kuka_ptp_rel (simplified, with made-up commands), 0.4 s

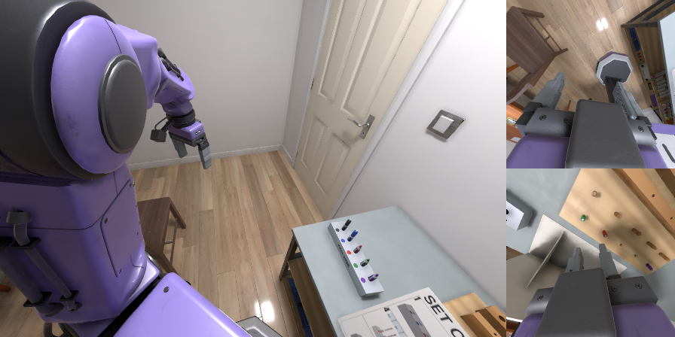R joints 94 96 77 115 -64 -98 50, 393 -450 189, 1 0 -100, 0 -100 0, 32. L joints 170 -14 -38 113 42 -81 -21, 382 411 422, 0 0 -100, 0 -100 0, 94. Torso joints 797. Base. Camera 121 42 759, 63 37 -68, 51 -86 0

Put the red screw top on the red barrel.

R: PTP_REL {A1 -2.91, A2 0.20, A3 -9.82, A4 -4.92, A5 -9.76, A6 16.14, A7 -25.64}
L: PTP_REL {A1 -0.11, A2 0.03, A3 0.04, A4 -0.10, A5 0.02, A6 -0.01, A7 0.06}
